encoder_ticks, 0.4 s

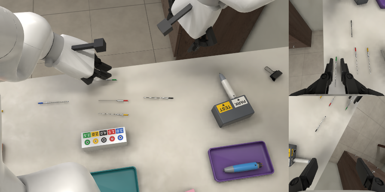R joints 30 19 7 103 9 48 -93, 523 43 180, 4 23 -97, 83 54 16, 89. L joints -17 18 8 130 51 55 -138, 489 265 64, -1 -68 -73, -100 1 1, 17. Camera 77 166 768, 42 -2 -91, -5 -100 0
2392,2270,2124,3220,2151,2596,992,89,1856,2247,2140,3530,2633,2672,474,17

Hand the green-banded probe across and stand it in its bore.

2391,2270,2124,3220,2152,2596,991,89,1856,2273,2144,3517,2635,2669,450,17
